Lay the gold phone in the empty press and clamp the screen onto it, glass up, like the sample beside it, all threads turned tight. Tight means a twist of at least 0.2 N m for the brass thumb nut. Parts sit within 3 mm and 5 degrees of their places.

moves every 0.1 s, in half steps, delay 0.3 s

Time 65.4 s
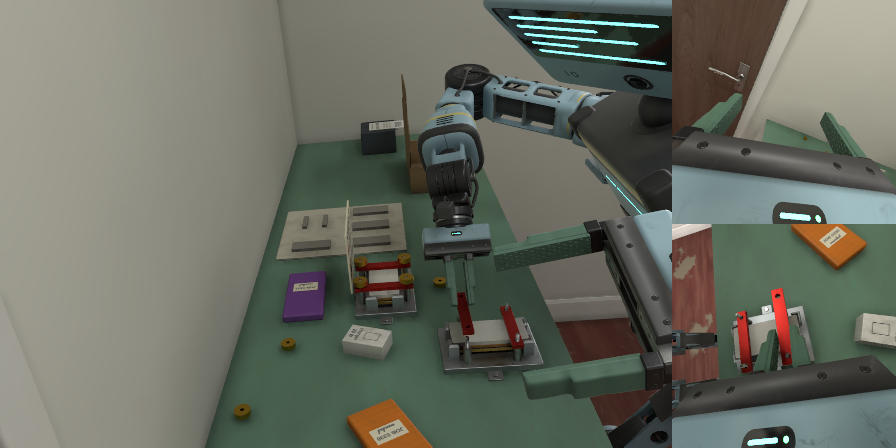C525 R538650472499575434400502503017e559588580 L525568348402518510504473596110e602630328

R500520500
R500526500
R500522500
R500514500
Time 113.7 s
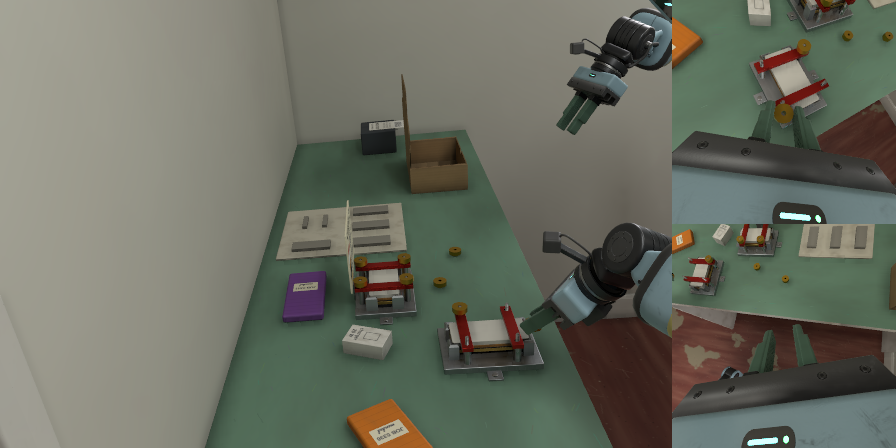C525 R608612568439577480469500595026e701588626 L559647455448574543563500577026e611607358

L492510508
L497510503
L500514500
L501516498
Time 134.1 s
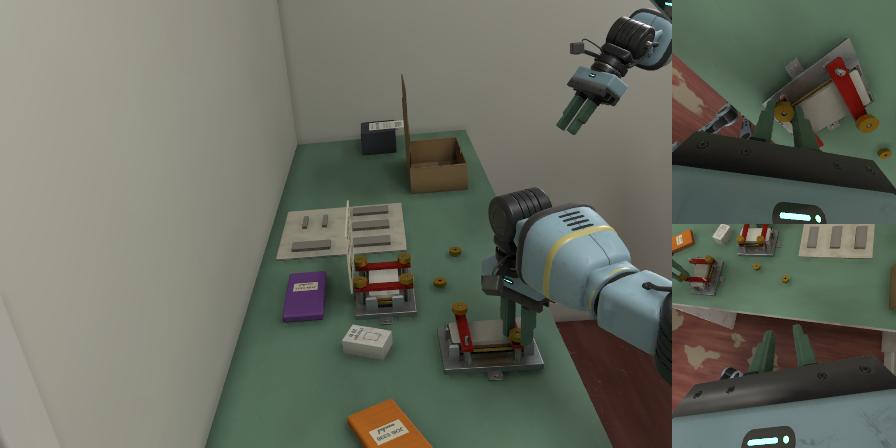C525 R608612568439577480469500595026e701588626 L556656458500600500448500586025e587610388

L500500500500616500500
L500500500500618500500
L499500502500618500500
L499500502500618500500e500492500
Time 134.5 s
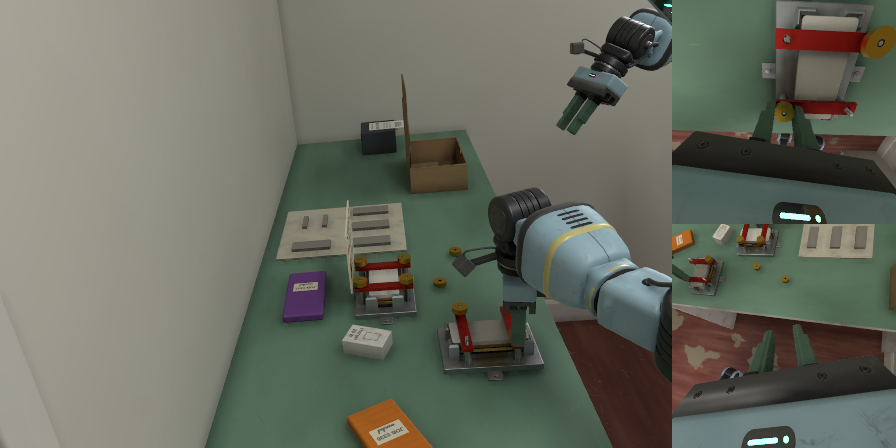C525 R608612568439577480469500595026e700588626 L556656457500600500533500595025e587608388

L499500502500618500500
L500500500502616501500
L500500500502618501500
L500500500500618500500
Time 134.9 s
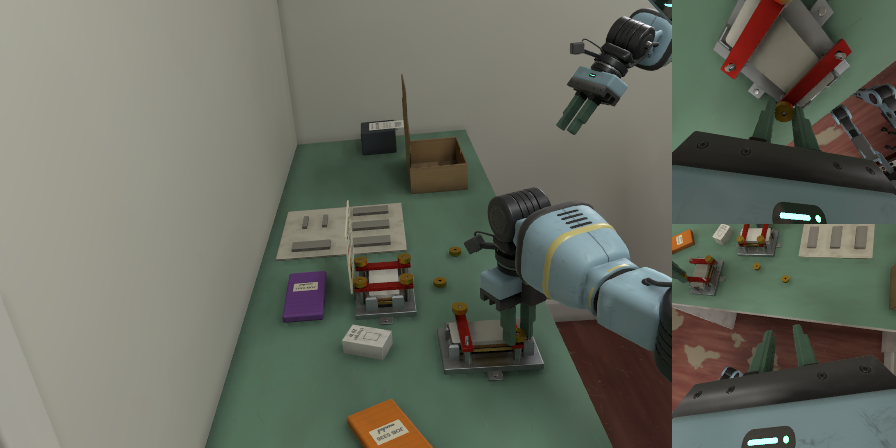C525 R608612568439577480469500595026e700588626 L556656457500600500593500536025e587608388

L499500502500616500500
L499500502500616500500e500494500
L500500500500618500500
L500500500500618500500
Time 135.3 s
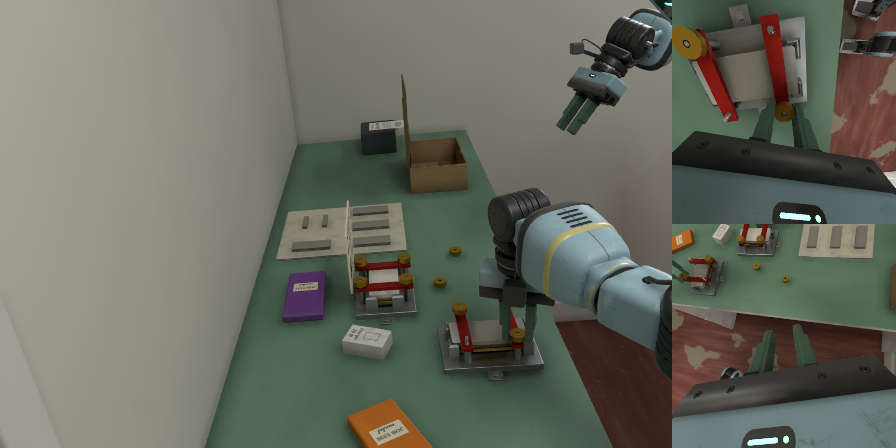C525 R608612568439577480469500595026e701588626 L556656457500600500587500451025e587608388

L500500500500616500500
L500500500500618500500
L500500500502618501500e499490497
L500500500502618501500
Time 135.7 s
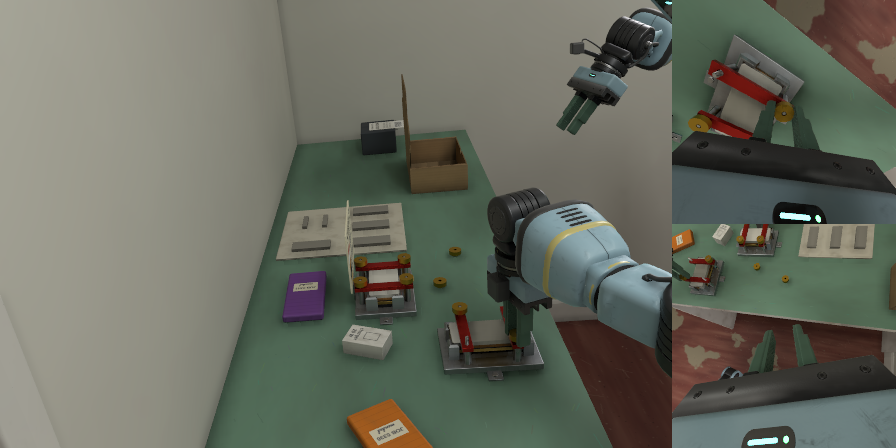C525 R608612568439577480469500595026e701588626 L555656457500600500520500402025e587607388

L500500500500602500510
L500500500500520500508
L500500500500432500500
L500500500500388500500
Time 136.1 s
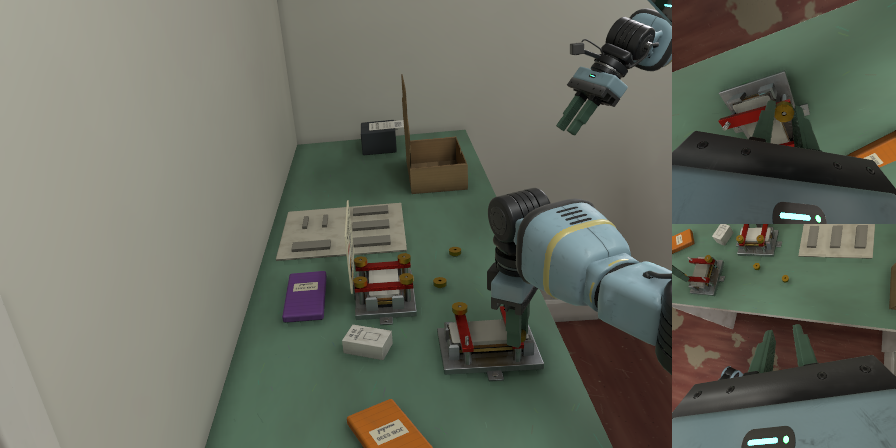C525 R608612569439577480469500595026e700589626 L556656458500600500438500422025e587606388

L500500500500380500500
L500500500500380500500e500498500
L500500500500382500500
L500500500500382500500
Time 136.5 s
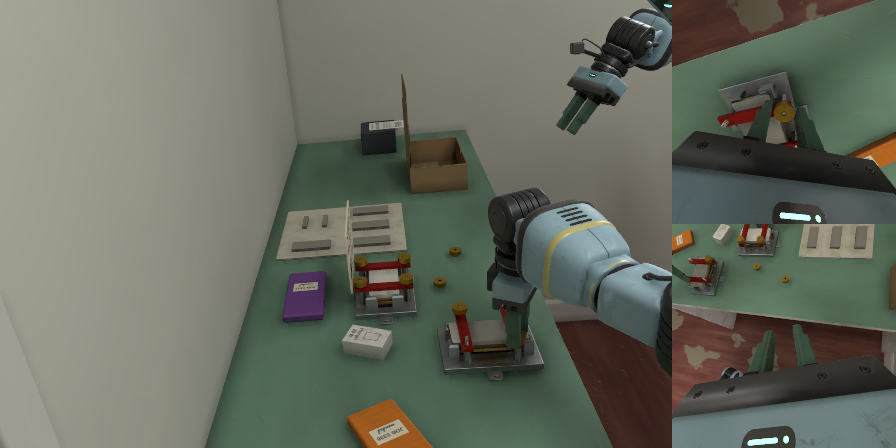C525 R608612568439577480469500595026e700588626 L555656458500600500460500408033e587607388

L500502500500380500500
L500500500500380500500
L500500500500382500500e500496500
L500500500500380500500
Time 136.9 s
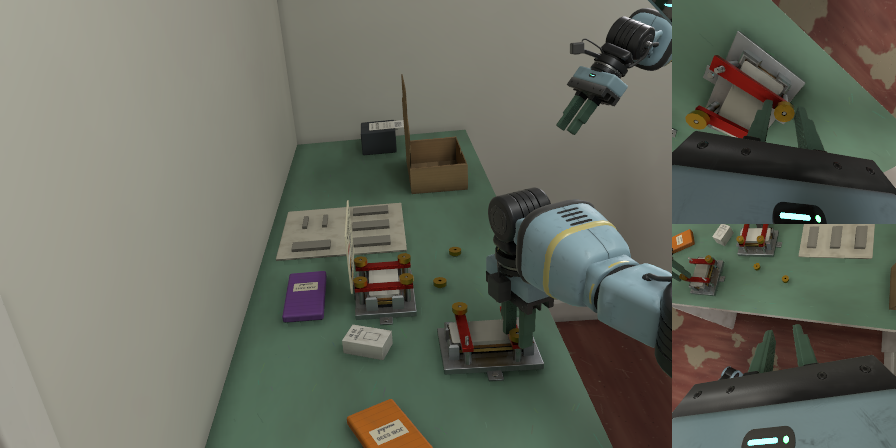C525 R608612568439577480469500595026e700588626 L556656457500600499546500411033e587607388

L500500500502380501500
L500500500502380501500
L500500500500380500500
L500500500500380500500
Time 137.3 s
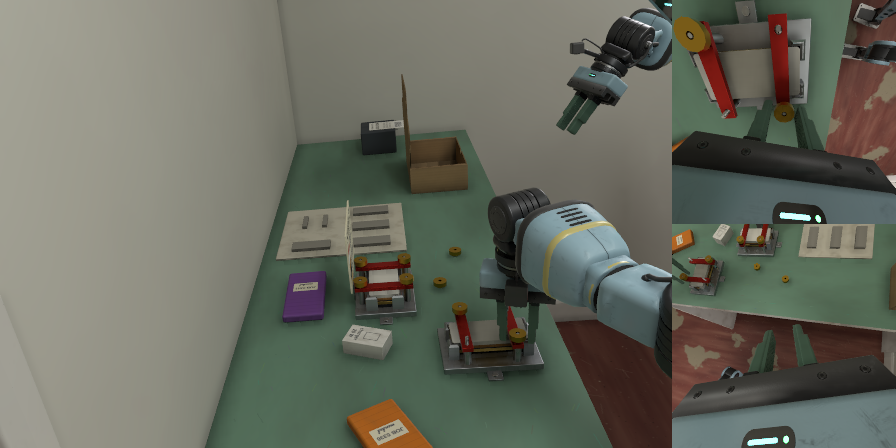C525 R608612568439577480469500595026e700588626 L555656458500600499600500491033e587608388

L500500500500382500500e500498500
L500500500500382500500
L500500500500380500500
L500502500501380498500
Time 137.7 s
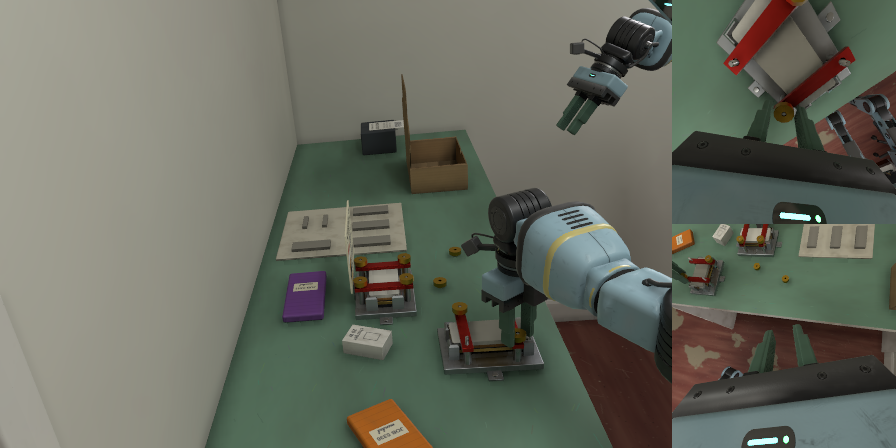C525 R608612568439577480469500595026e701588626 L555656458500600500578500563033e587609388

L500500500501380498500e500500500
L500500500500380500500
L500498500500382500500
L502500501500382500500
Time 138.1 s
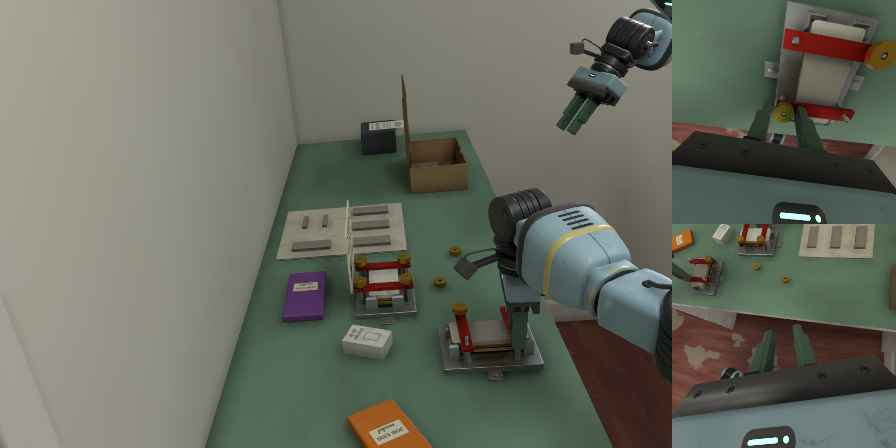C525 R608612568439577480469500595026e701588626 L555656458500600500500500600033e587609388

L500500500500382500500
L500500500500380500500e500500500
L500500500500388500500
L500500500500430500500
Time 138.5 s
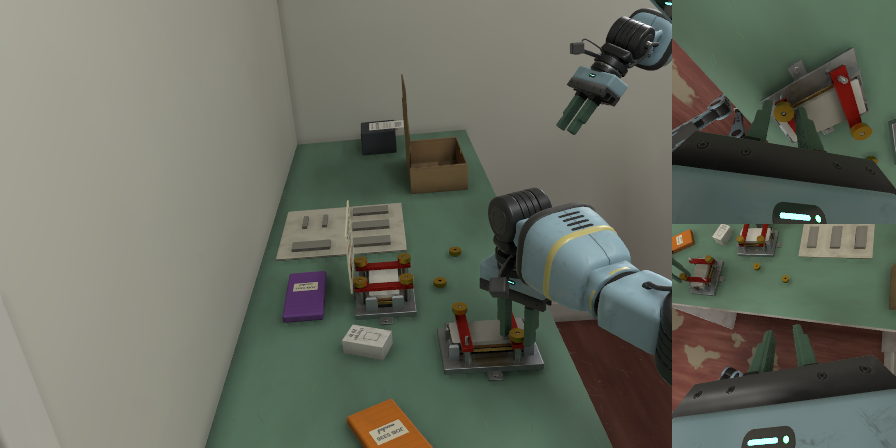C525 R608612568439577480469500595026e701588626 L556656458500600500423500564033e587610388

L500500500500474500500
hold
hold
L500500500500548500482
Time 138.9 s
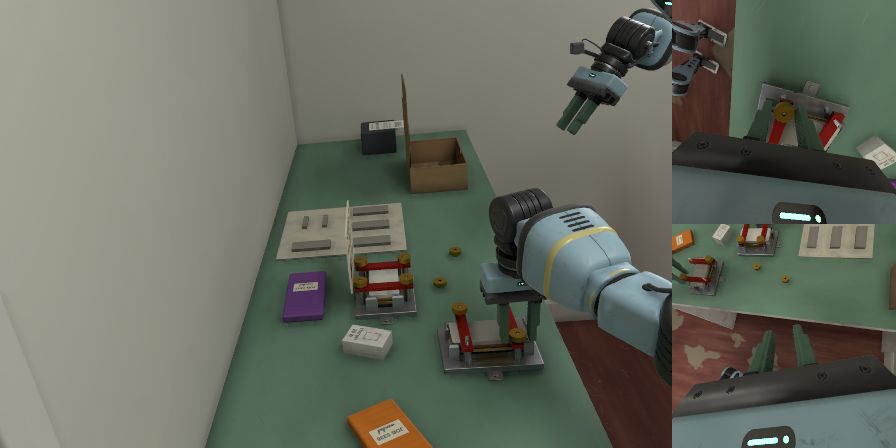C525 R608612568439577480469500595026e701588626 L556656458500600500400500495033e587610388

L500500500500594500500
L500500500500610500500
L500500500500612500500e498490499
L500500500500612500500
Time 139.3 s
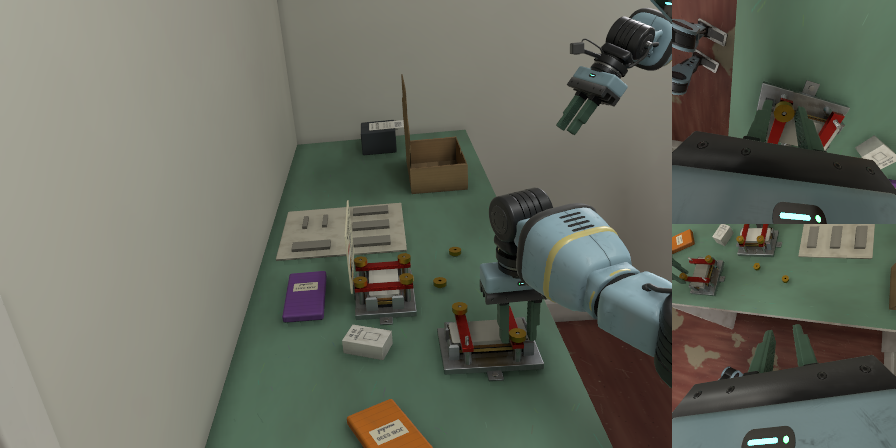C525 R608612568439577480469500595026e701588626 L556656458499600500400499506029e587610388

L500500500500612500500
L500500500500612500500
L500500500500612500500
L500500500499612502500
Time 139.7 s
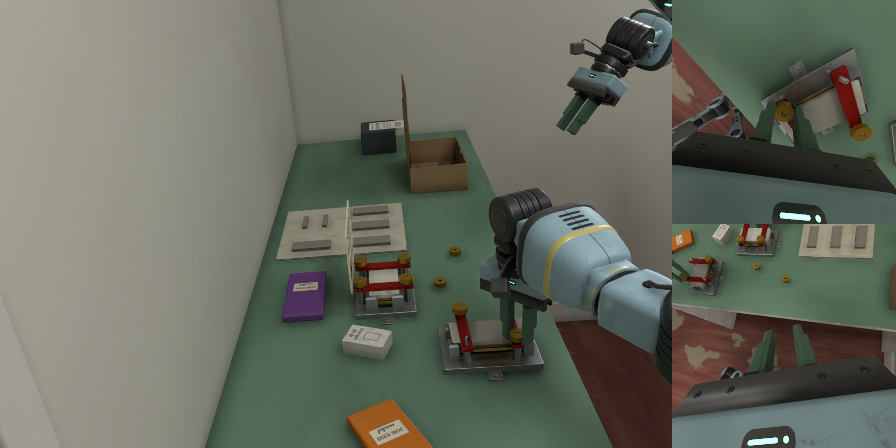C525 R608612568439577480469500595026e700588626 L556656458500600500437500578024e587609388

L500500500499612502500
L500500500500612500500e500492500
L499500502500614500500
L499500502500612500500
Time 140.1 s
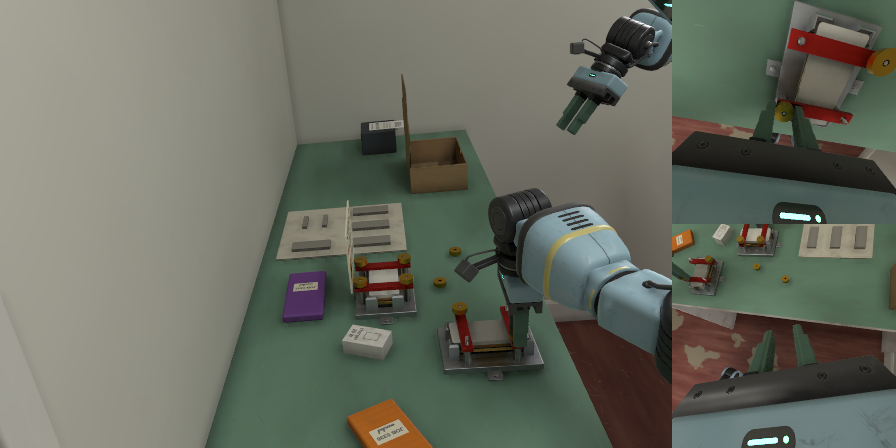C525 R608612568439577480469500595026e700588626 L556656457500600500515500599024e587609388

L499500502500612500500
L499500502499614502500
L499500502499612502500
L499500502500612500500e498488499
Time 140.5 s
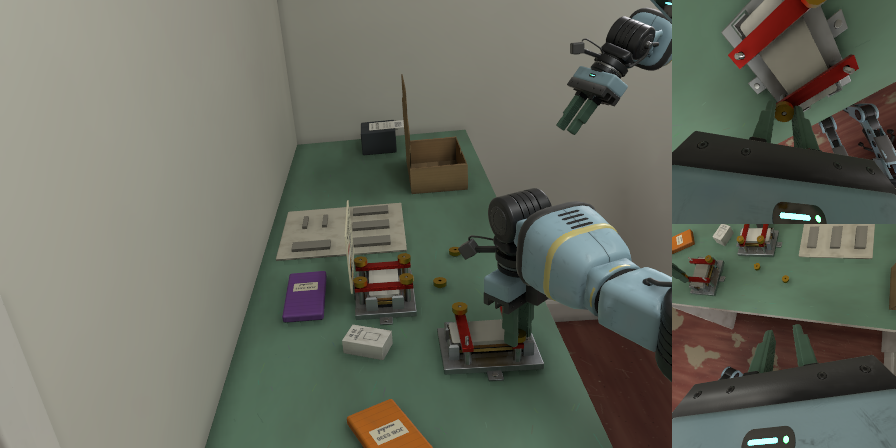C525 R608612568439577480469500595026e701588626 L556656457500600500583500556024e587608388

L499500502500612500500
L499500502500614500500
L499500502500610500500
L500500500500594500500
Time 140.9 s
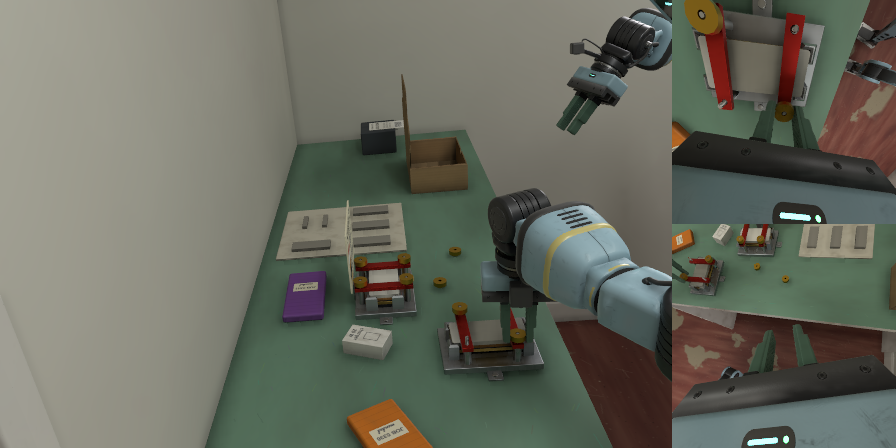C525 R608612568439577480469500595026e700588626 L556656457500600500597500476024e587607388

L500500500500576500500
L500498500500568500500
L500498500500566500500
L500498500500564500500
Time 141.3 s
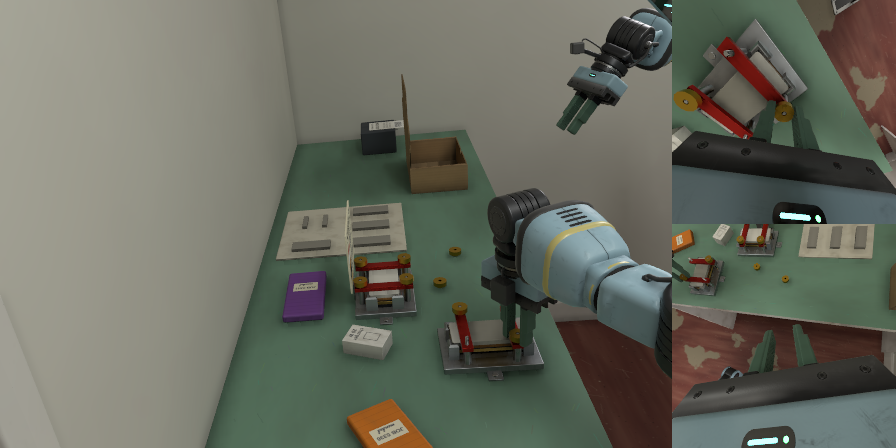C525 R608612568439577480469500595026e700588626 L555656457500600500552500414024e587607388

L500498500500564500500
L500498500500566500500e501492498
L500500500500478500500
hold
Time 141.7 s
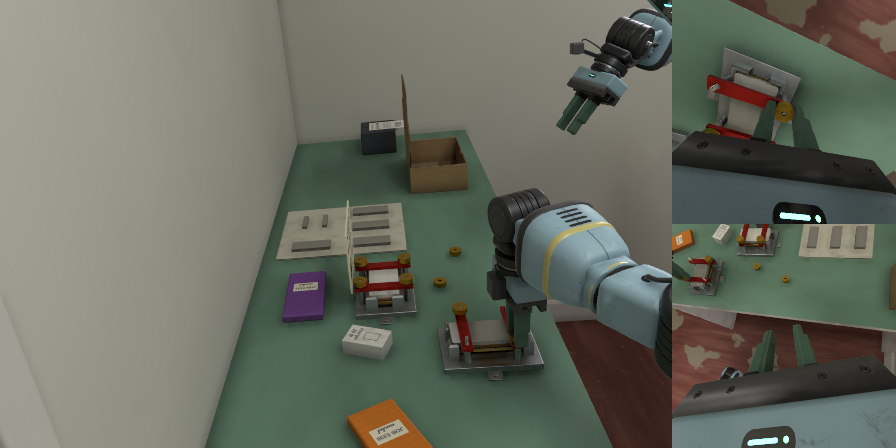C525 R608612568439577480469500595026e700588626 L555656457500600499505499400024e587607388

hold
hold
hold
L500500500500520500500
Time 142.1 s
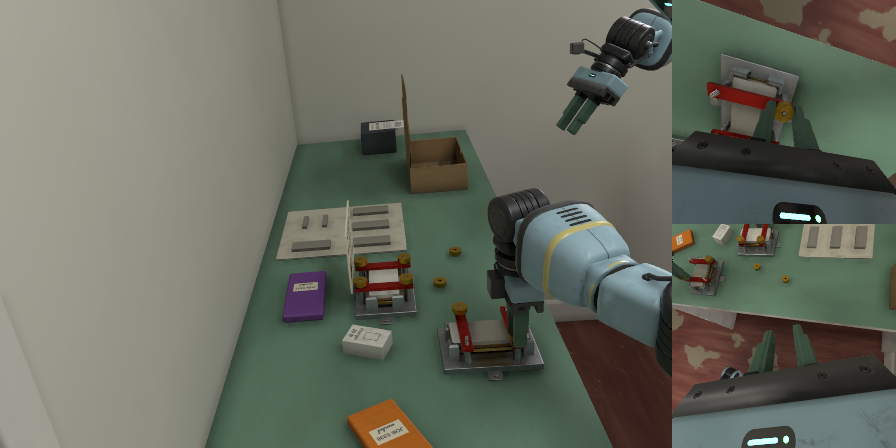C525 R608612568439577480469500595026e700588626 L555656457500600500503500400024e587607388

L500500500500538500500
L500500500500530500500
hold
hold
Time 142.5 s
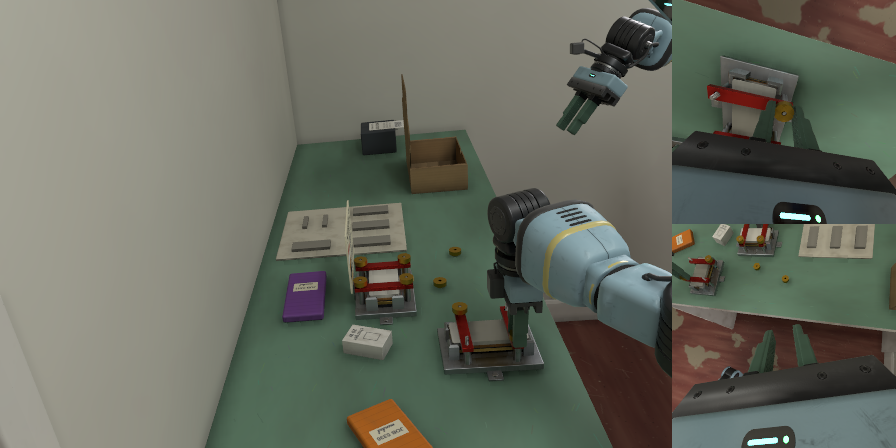C525 R608612568439577480469500595026e700588626 L555656457500600500494500400024e587607388

L500500500500502500510
hold
hold
hold
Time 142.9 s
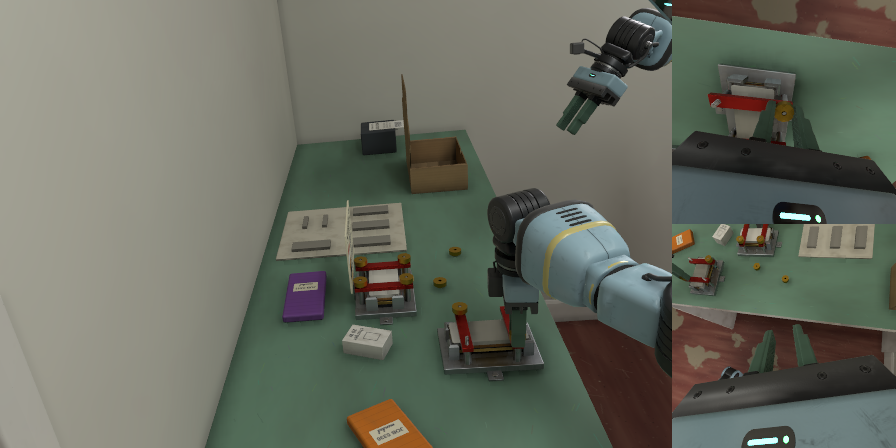C525 R608612568439577480469500595026e701588626 L555656457500600500486500401024e587607388

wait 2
L500476500
L500456504499496497504
L495456533500468489500
L487470564502436481500
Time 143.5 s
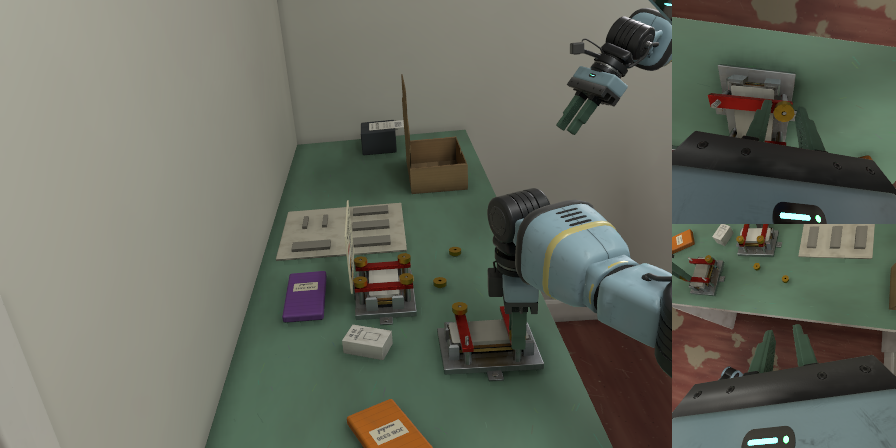C525 R608612568439577480469500595026e700588626 L555656457500600500485500401034e587607388

L481486588505412474500
L479498598508398471500
L479508598515394471500
L477512597521394476500
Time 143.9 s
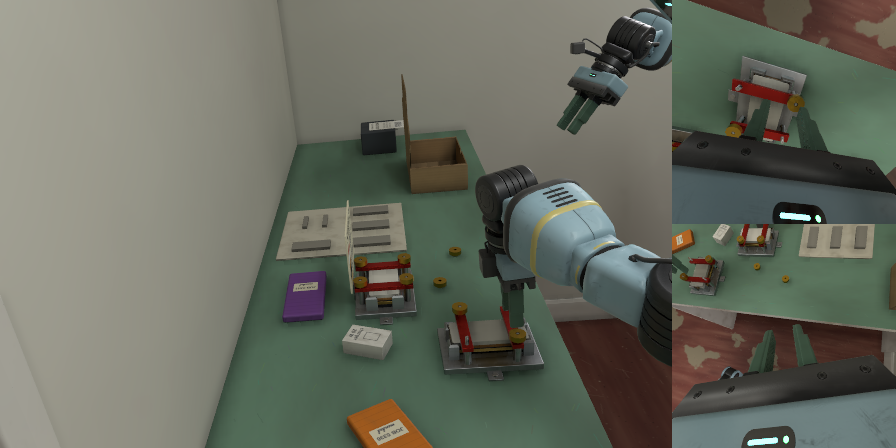C525 R608612568439577480469500595026e700588626 L554648464507600501509500400038e584604395

L475514594526394481500e498524514
L471516592530394487500
L469516587531400494500
L468516580529406499500
